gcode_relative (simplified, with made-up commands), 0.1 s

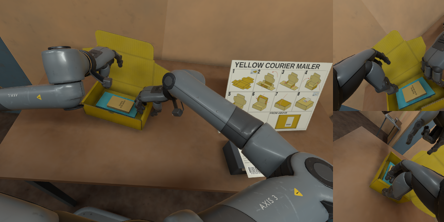R 515 -103 99, 1 9 -100, 4 100 9, 27, tips 17 25 123, 25 68 124, 6 68 125, -15 68 121. L 540 31 221, 31 -1 -95, -95 0 -31, 46, tips 17 -3 123, 27 -88 125, 6 -44 73, -13 -40 65. Base. Camera 124 -216 654, 60 7 -80, 25 -96 11

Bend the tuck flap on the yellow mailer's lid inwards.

T1 G91 G1 X0.0 Y0.0 Z0.0 A0.0 B0.0 C0.0 S26.8
T2 G91 G1 X6.5 Y2.7 Z22.2 A0.1 B-3.9 C-0.4 S46.5
T2 M100 (middle) 0.0 -0.6 1.1
